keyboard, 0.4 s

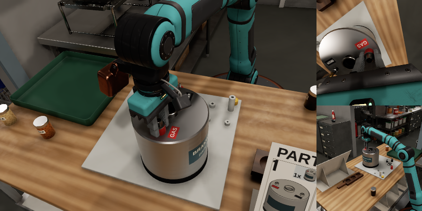R -46 432 371, 0 100 0, -60 0 -80, 27. Base. Camera 652, -8 70 71, 99 11 0

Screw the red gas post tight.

> a1 e42 x26
